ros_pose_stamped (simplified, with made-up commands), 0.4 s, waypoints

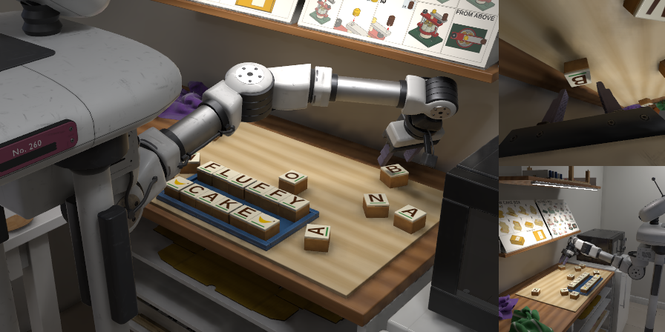R 888 -179 921, 27 49 -83, -87 49 0, 54. Base. Camera -408 -843 1624, 69 57 -45, 64 -77 0
pose: {position: {x: 0.8880, y: -0.1791, z: 0.9213}, orientation: {x: -0.484, y: 0.824, z: 0.151, w: 0.255}}
gripper: {position: 0.0543}
base: {forward: 0.0000, left: 0.0000, turn_left: 0.000}

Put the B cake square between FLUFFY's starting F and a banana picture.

pose: {position: {x: 0.8896, y: -0.1785, z: 0.8834}, orientation: {x: -0.493, y: 0.853, z: 0.087, w: 0.150}}
base: {forward: -0.0001, left: 0.0000, turn_left: 0.000}
